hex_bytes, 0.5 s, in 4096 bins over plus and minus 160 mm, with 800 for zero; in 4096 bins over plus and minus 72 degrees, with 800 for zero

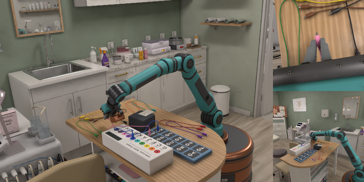R -222 678 1557, -38 81 45, 77 0 64, 12. Base. Camera 740, -2 32 95, 100 6 0

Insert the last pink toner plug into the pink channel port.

7127BE66A78A6A08D3FFF800800800
